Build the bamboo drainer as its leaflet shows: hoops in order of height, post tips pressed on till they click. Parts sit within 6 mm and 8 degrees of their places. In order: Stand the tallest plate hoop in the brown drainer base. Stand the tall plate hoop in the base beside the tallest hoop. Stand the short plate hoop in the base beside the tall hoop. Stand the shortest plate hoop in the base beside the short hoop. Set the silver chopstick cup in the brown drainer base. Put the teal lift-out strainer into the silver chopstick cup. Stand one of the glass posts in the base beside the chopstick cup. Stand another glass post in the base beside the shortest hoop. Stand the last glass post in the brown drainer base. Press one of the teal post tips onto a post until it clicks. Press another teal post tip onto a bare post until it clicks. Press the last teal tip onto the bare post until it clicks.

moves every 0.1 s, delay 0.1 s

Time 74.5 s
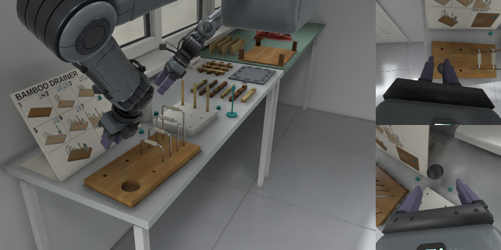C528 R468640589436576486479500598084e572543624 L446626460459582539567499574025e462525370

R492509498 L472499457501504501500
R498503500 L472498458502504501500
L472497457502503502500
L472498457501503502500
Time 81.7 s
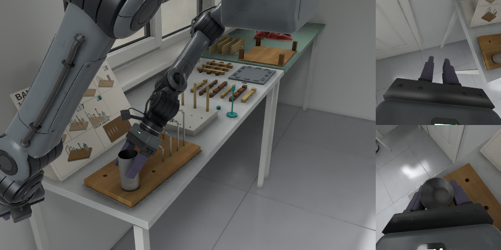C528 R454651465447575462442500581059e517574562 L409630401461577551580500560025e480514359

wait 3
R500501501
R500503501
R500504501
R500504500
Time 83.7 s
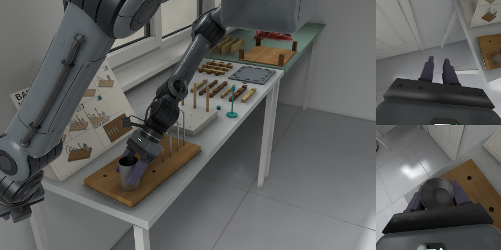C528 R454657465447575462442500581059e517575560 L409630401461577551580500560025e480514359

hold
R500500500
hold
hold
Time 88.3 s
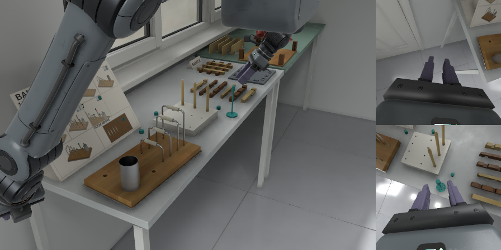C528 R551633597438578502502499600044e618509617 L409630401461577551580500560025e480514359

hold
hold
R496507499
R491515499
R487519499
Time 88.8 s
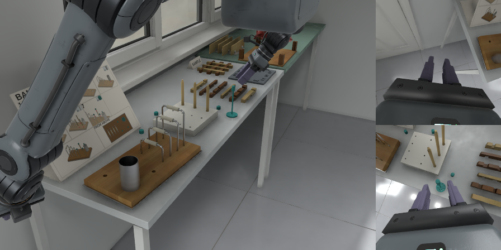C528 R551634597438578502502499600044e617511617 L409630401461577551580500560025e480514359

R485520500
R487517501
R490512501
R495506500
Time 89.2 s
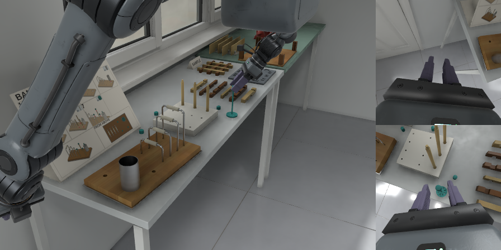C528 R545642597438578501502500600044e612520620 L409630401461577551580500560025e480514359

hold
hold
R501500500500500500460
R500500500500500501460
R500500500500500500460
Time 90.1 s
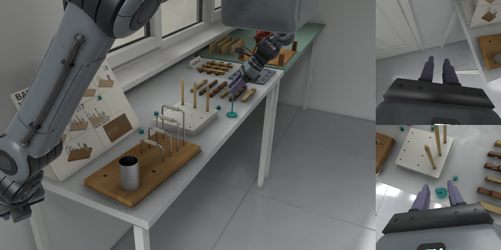C528 R544644597438578501502500600044e611522620 L409630401461577551580500560025e480514359

R500500501500500500469
hold
hold
hold
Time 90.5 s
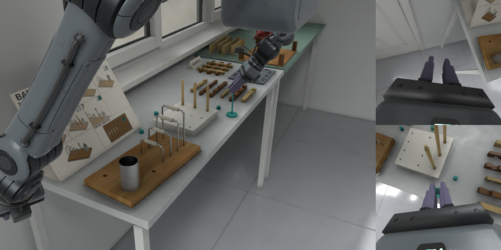C528 R544644597438578501502500600013e611522620 L409630401461577551580500560025e480514359

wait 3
R499489498
R497477494
R490472484500498500500
R481472473499497501500
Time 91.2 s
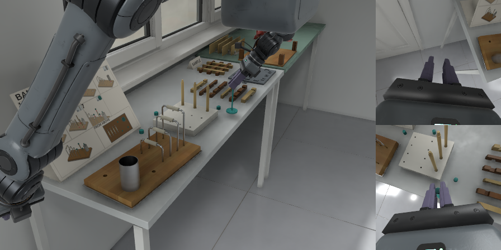C528 R543637595438578502502499600013e613518620 L409630401461577551580500560025e480514359

R477477463499496500500
R477484457500495500500
R478489454500495501500
R479491453500496501500
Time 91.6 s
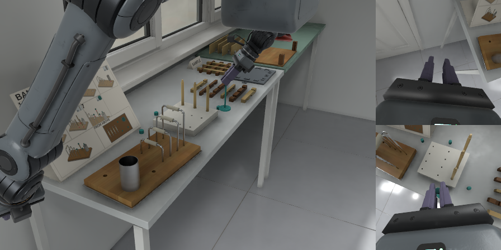C528 R533628578438578497495500600013e613518620 L409630401461577551580500560025e480514359

R479492453500496500500e474534506
R479493453500496500500e470538505
R477493454500496500500
R479493452499496500500
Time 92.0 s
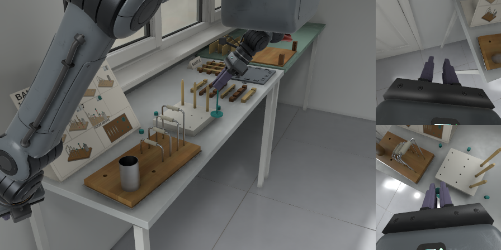C528 R524625557438578493488500599013e602533622 L409630401461577551580500560025e480514359

R479492452500495500500
R479493453500496500500
R477493454500496500500e462552477
R476493455500496500500e460550471
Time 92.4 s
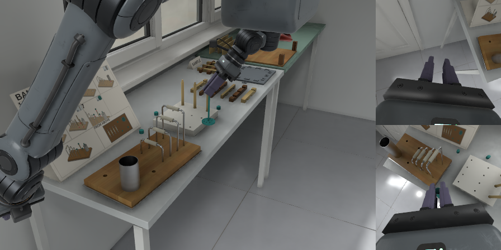C528 R515622536439578489482500598013e587554617 L409630401461577551580500560025e480514359

R474492456500496500500e459545467
R472493457500496500500e446534468
R469493459500496500500e435520473
R467492461500495500500e444508478
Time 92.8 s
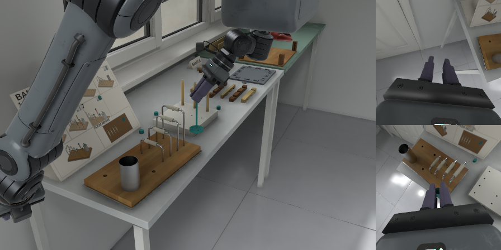C528 R503619516440578484475500597013e567574604 L409630400461577551580500560025e480514359

R466491461500495500500e477512479
R466491462500495500500e507524470
R467493464500495500500e518532460
R465494465499496500500e513530453
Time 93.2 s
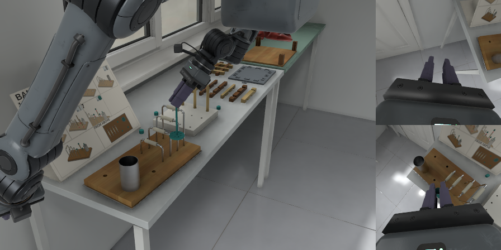C528 R487615498441578481469499595013e553581592 L409630401461577551580500560025e480514359

R464493466499496500500e503524450
R464493466499495500500e493518450
R464493465499495500500e486512450
R464493465500496500500e480506453
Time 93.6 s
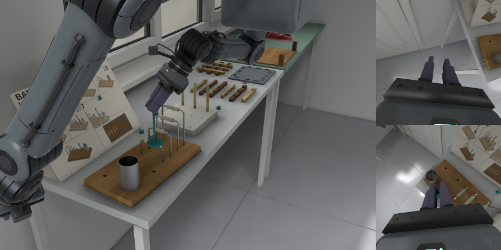C528 R471612483442578477462500593013e554592570 L409630401461577551580500560025e480514359

R466495466500496500500
R469498470500496501500
R480507481500497501500
R491514492
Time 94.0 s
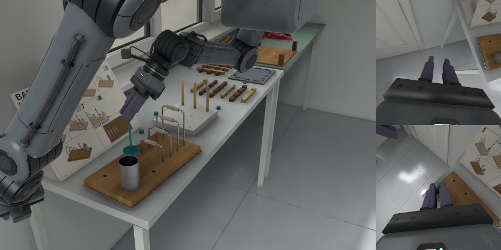C528 R457610468443578474457500590013e545592550 L409630400461577551580500560025e480514359

R498511498
hold
hold
hold
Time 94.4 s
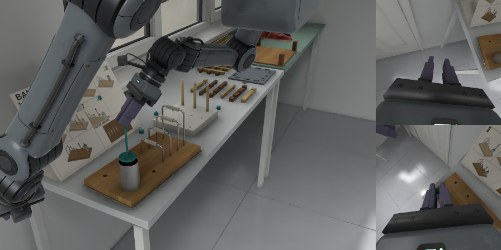C528 R456613467443578473457499590013e542592550 L409630401461577551580500560025e480514359

hold
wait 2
R500505500500500499500
R500511501
R500514501
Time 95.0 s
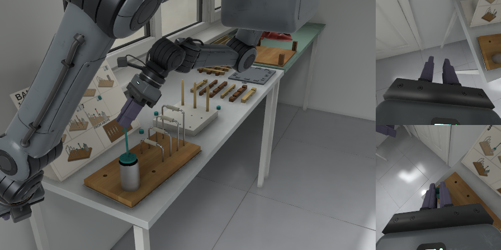C528 R456615467444578473457500590013e543592550 L409630401461577551580500560025e480514359

R500517501
R500525500e503501504
R500533500
R501535500
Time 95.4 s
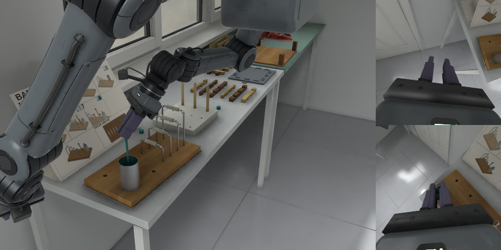C528 R456625467444579473457500590013e543592551 L409630401461577551580500560025e480514359

R500534501
R500527500
R501518499
R501512500
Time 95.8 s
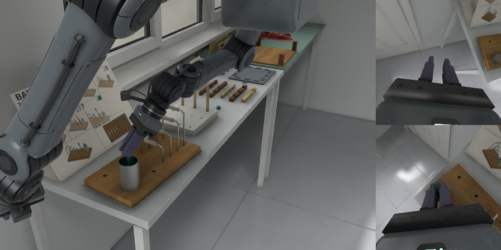C528 R456638467444579473457500590013e543592553 L409630401461577551580500560025e480514359

R500509500
R500505500
hold
hold
R500500500
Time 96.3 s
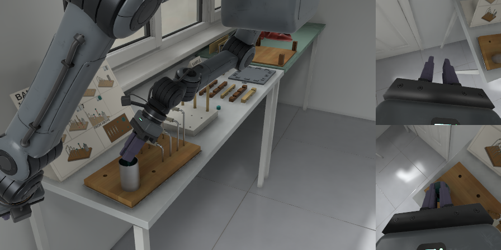C528 R456641467444578473457500590013e543592553 L409630401461577551580500560025e480514359

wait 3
R500500500500500500517
hold
R500501500
hold
hold
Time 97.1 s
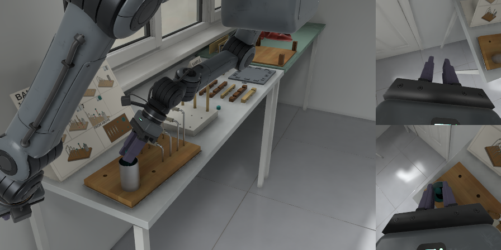C528 R456641467444578473457500590030e543592553 L409630401461577551580500560025e480514359

hold
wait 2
R507491503
R514480507500500500506
R520474512
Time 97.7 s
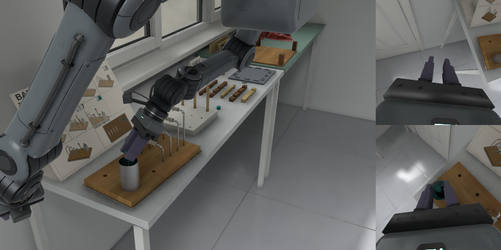C528 R458638468444578473457500590030e543592554 L409630400461577551580500560025e480514359

R522471517
R522471526500502500500
R523475536500503500500e527501527
R524486542500503500500
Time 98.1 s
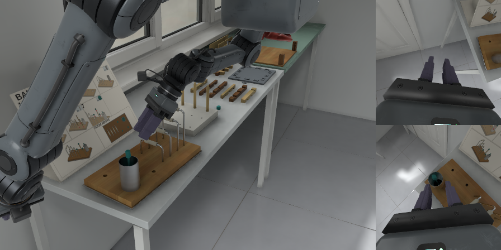C528 R467625478443578474458500591036e549592564 L409630401461577551580500560025e480514359

R525496545500503500500
R525500547500503500500
R525503547500503500500e539487536
R526504546500504500500e539483534
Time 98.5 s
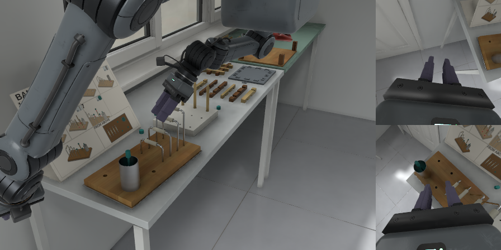C528 R478623498442578476462500593036e564590580 L409630401461577551580500560025e480514359

R526504546500504500500e538478535
R525504547500503500500e537474535
R525504547500503500500
R526503547500503500500
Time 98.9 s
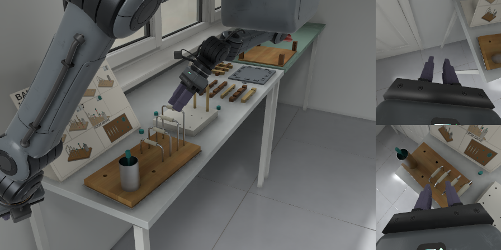C528 R490625519441578479467500595036e581580596 L409630401461577551580500560025e480514359

R526503546500503500500
R525504546500503500500
R526504546500503500500
R526503546501504500500
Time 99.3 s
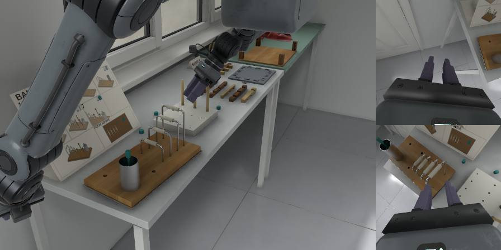C528 R501627540440578482472501596036e596563610 L409630401461577551580500560025e480514359

R525503546501504500500
R525504547500503501500
R526504547500503501500
R526504547500503500500
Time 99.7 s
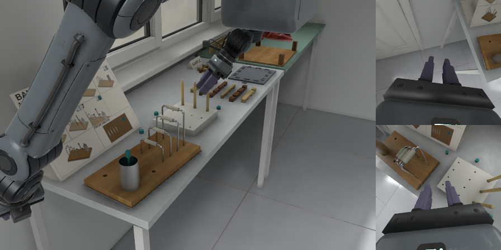C528 R513628561439578486477500597036e606541618 L409630401461577551580500560025e480514359

R526504546500503500500
R525503546500503500500
R525504545500503500500
R521508544500504500500
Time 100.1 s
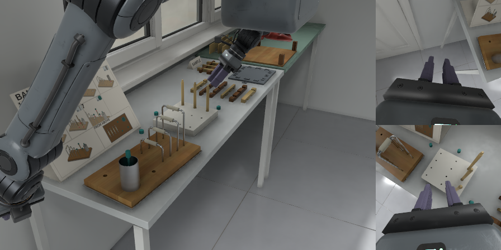C528 R524629582438578488481500598036e610522621 L409630401461577551580500560025e480514359

R515513538500503500500
R503515523500502500500
R494515509
R493510501
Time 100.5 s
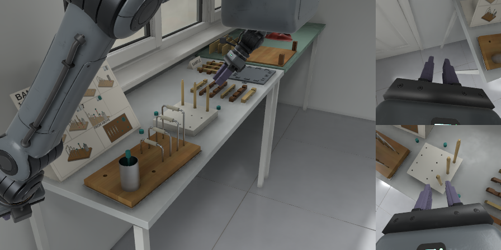C528 R528635596438578490485500599036e610517621 L409630401461577551580500560025e480514359

hold
hold
R500500500
hold
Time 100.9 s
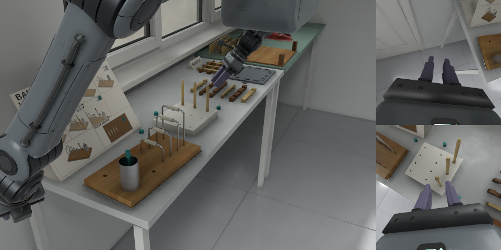C528 R527637596438578491485500599036e610520621 L409630401461577551580500560025e480514359

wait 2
R494508499
R487516497500500501500
R482520496
R482521498
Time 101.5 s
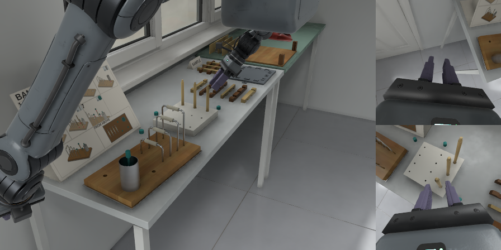C528 R524640595437577491485500599036e609526621 L409630401461577551580500560025e480514359

R485518499
R489514498
R494507499
R498502500
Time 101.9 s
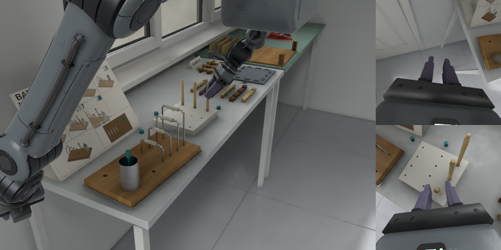C528 R517648594437577491485500599036e607537619 L409630401461577551580500560025e480514359

hold
R501500500500500500464
hold
hold
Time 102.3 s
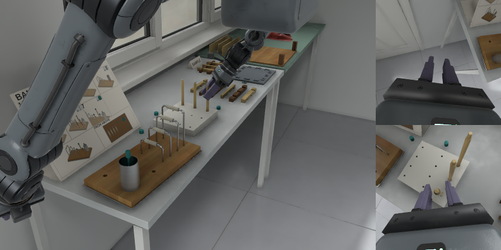C528 R517649594437577491485500599036e607537619 L409630401461577551580500560025e480514359

hold
hold
hold
hold
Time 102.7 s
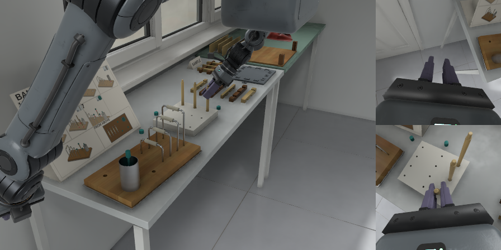C528 R517649594437577491485500599015e607537619 L409630401461577551580500560025e480514359

hold
R500488500
R499476500
R498470500
R495469495500499500500
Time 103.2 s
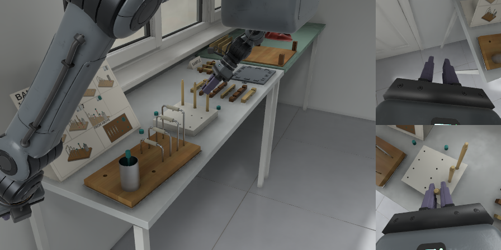C528 R517642594437577491486500599015e608533620 L409630401461577551580500560025e480514359

R484478484500498500500
R472489474500497500500
R463496467500497500500
R461500464500497500500
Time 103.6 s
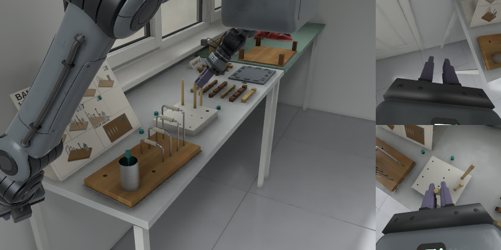C528 R508634586437577489482500598015e607532621 L409630401461577551580500560025e480514359

R460501464500497500500e476541494
R460501464500496500500
R460501464500496500500
R461501463500497500500
